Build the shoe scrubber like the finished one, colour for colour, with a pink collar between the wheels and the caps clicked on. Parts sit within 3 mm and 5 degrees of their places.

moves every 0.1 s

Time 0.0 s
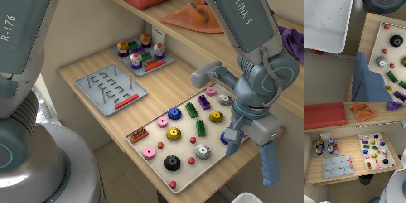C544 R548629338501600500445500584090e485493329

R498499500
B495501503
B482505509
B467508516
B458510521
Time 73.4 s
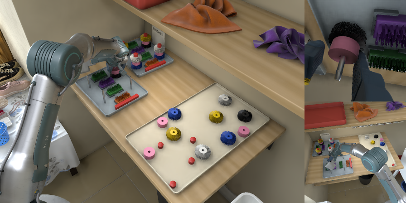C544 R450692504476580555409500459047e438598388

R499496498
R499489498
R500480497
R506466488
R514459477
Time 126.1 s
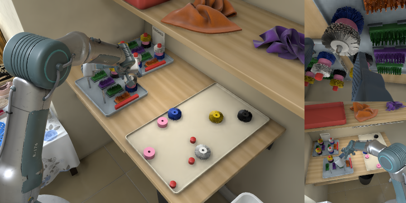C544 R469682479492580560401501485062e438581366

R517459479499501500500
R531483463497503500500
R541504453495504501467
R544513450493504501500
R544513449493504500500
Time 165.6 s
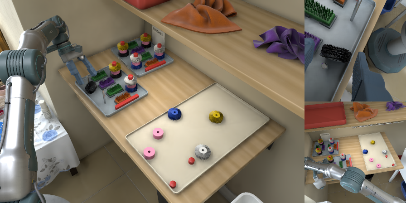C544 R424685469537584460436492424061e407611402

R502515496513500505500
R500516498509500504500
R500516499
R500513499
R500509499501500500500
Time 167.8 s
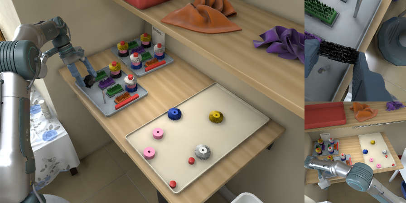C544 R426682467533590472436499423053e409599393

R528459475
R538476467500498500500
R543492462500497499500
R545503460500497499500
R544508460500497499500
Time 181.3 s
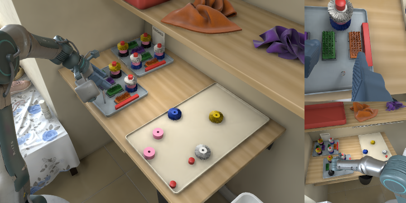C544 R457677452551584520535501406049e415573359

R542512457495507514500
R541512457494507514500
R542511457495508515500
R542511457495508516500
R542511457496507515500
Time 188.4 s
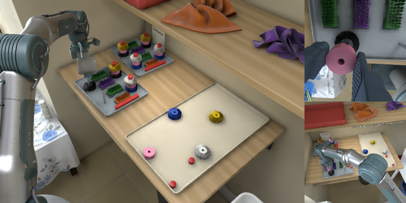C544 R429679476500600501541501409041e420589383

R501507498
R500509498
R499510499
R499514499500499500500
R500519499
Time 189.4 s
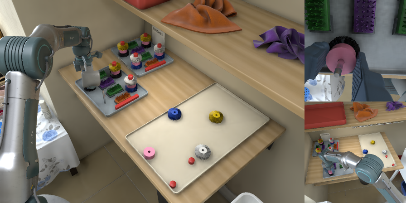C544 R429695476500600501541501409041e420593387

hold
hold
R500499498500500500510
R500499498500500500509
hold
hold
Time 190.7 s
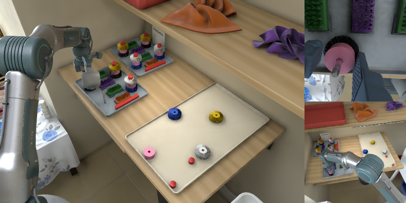C544 R430695475500600501541501409050e420593387

R502478498
R512464494
R525458488
R542466482501501499500
R554482478501501497513
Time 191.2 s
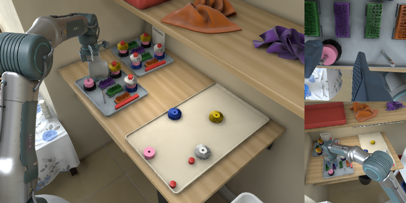C544 R443678469501600502541501409050e424587380

R559495477502501495500
R560501476502502494500
R561503476503502493500
R561504476503502492500
R561503476503502492500
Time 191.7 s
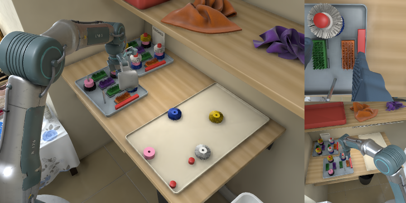C544 R472679458511599506538501408063e434582371

R561503477503502491500
R562503477503502491500
R561503477503502491500
R561503476503502491500
R561503476503502491500
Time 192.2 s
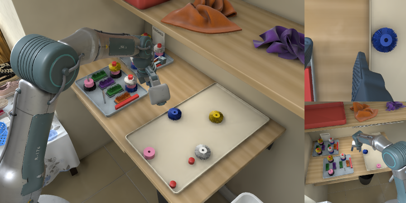C544 R509681444527596511535501406063e443581364

R561503476503502490500
R561503477503503490500
R561503477503502491500
R562503477503502492500
R562503476503502492500
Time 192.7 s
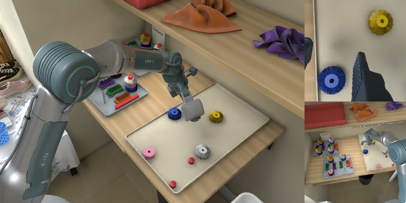C544 R541684432541590514531501405063e454584360

R559504477502502492500
R552506480502502493500
R543508484502501495500
R528508490501501496500
R514507494
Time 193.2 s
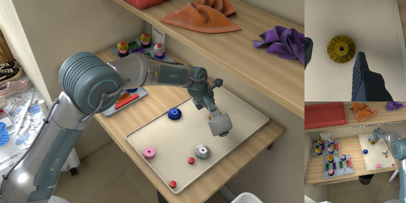C544 R564688423549586515529501404063e466590359

R505503498500500498500
hold
hold
hold
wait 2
R499499501
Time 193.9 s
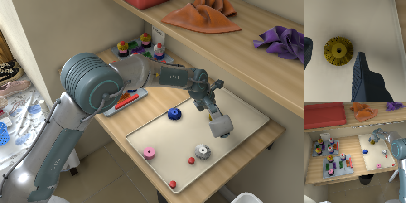C544 R565689422550585515529500404063e466590359

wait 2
R499498499
hold
R500500500
R504508501
R509517502
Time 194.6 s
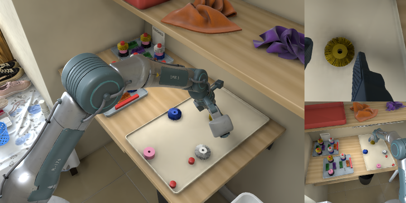C544 R565689423550585515529500404063e467591360

R510518503
R508515503
R506510502
R504507501
R502503501
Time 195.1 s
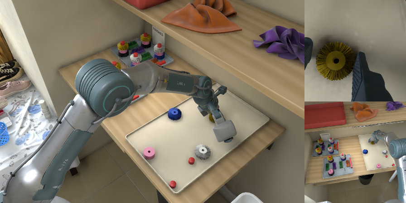C544 R570698425550585515529500404063e472597362

hold
hold
R499499499500500500482
hold
hold
hold
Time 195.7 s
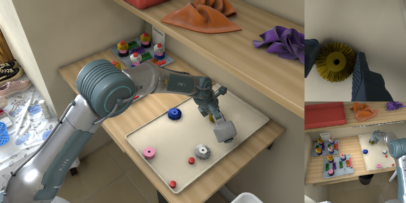C544 R570699425550585515529500404054e473598363

hold
hold
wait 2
R499488500
R497476500
R487461503
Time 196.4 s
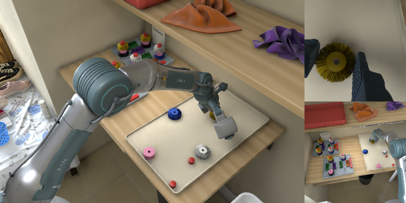C544 R570694425550585515529500404054e471596362

R474455508
R457462514
R445477518500501500500
R439489520500502500500
R438495521
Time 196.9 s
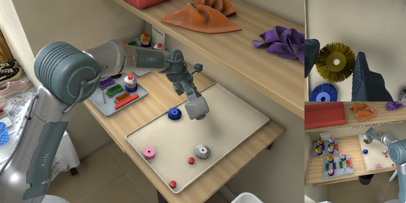C544 R547679433551585515528500404054e455584360

R437498521500501501500
R437498520500502501500
R437498520500502501500
R437498521500502501500
R437498520500502501500
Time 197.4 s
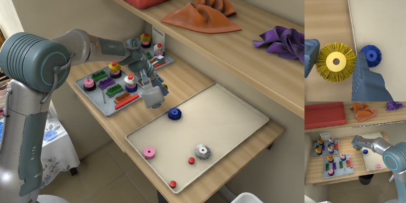C544 R510678446551585513524500403054e439579363

R437497520
R438498520500502501500
R438499520500502501500
R438498521500502501500
R437498520500502501500
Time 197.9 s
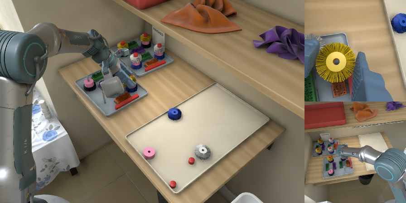C544 R476677458551585511520500402054e426579368

R437498520
R438498520500501501500
R438498521501502501500
R439498520
R445497517500501501500
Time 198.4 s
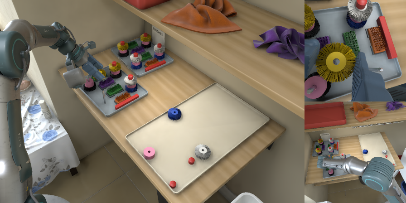C544 R443677470551585509517501401054e413583375

R454498514500501501500
R469499510
R482498506
R492498502
hold
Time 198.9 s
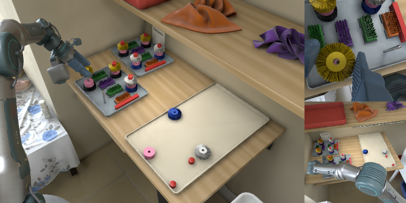C544 R431676474551586509516501401054e406586380

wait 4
R500498498
hold
R500498498
hold
hold
R500503498
R500507498
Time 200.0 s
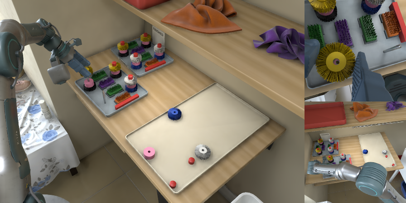C544 R431677474550586509516501401054e407586380

R500509499
R500510499
R500513499
R500516499
R500515499
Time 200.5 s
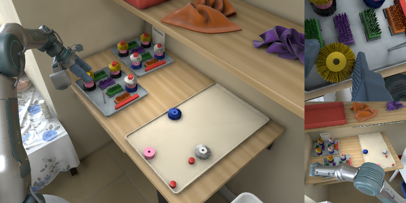C544 R431683474550586509516501401054e406588382

R500510499
R500504498
hold
hold
hold
R500498499501500499510
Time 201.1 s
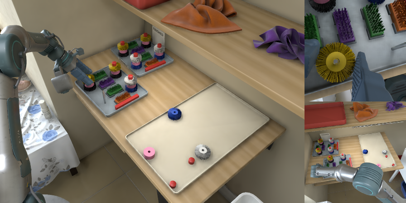C544 R431688474550586509516501401054e406589383

hold
R499498498500500500500
hold
hold
R501499498
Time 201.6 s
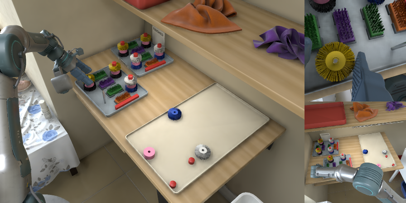C544 R431687474551586509516501401064e406589383

R501499497
hold
hold
hold
R500489499
R502479496
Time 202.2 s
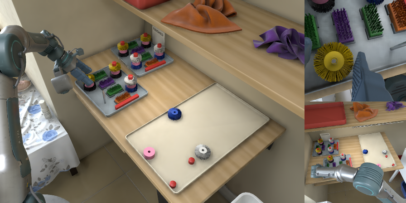C544 R431686473551586509516501401064e406589382

R512470486
R525469475
R537478465500501502500
R543492459499502504465
R545502457498503505500
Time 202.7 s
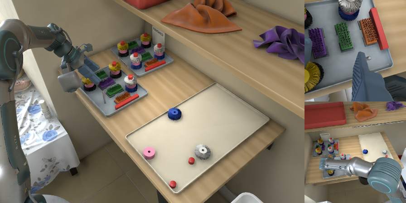C544 R446675459548587509515501401062e413578368

R544506457498503506500
R544507457498503507500
R544507456498503507500
R544507457498504507500
R544506457498504508500
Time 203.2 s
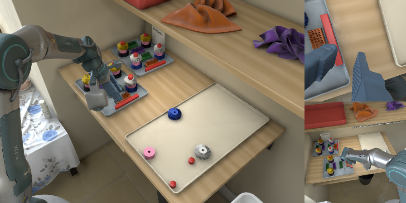C544 R467679439538592504511500401029e424572355

R544506457498504508500
R544506456498504508500
R544507457498503508500
R544507457498503508500
R544507457498503507500
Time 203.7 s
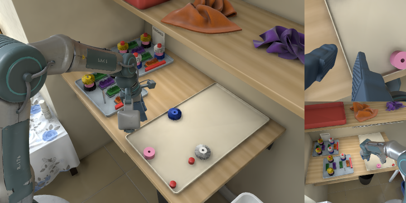C544 R493684413521598499504498400029e434571347

R544506457498504507500
R544506457498504507500
R544507457499503507500
R544507457499503507500
R543506459499503506500
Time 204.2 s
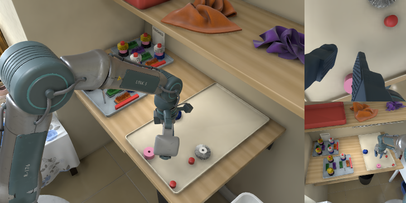C544 R517688390507600497499497400029e449574343

R538505464499502504500
R531504470499501503500
R521502480499501502500
R512501488
R505500495
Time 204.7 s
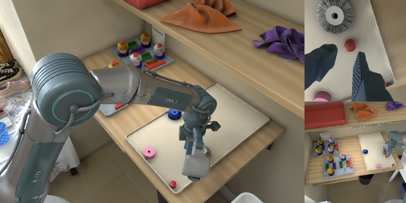C544 R532691376500600496497496400029e459578340

hold
R499499500
hold
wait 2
R499499501
R498499501
